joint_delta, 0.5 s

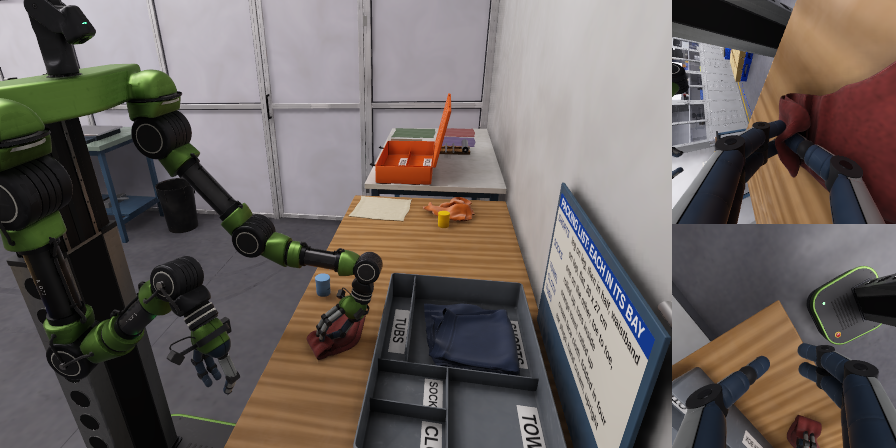R joints -4 -6 139 -18 -95 -160, 421 -234 192, 0 0 -100, -91 42 0, 30, tips 0 -24 145, 12 23 147, -12 23 146. L joints -1 33 52 10 -97 -141, 537 122 38, -66 -51 -56, 44 35 -83, 0, tips 0 9 145, 12 -7 148, -12 -7 148. Torso joints 648. Base. Camera 839 -819 849, -23 88 -42, 97 24 -5

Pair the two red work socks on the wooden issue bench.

Rt500500500i500501500m500501500 L459401727376526536542t500524500i500477498m500475498 B500500500
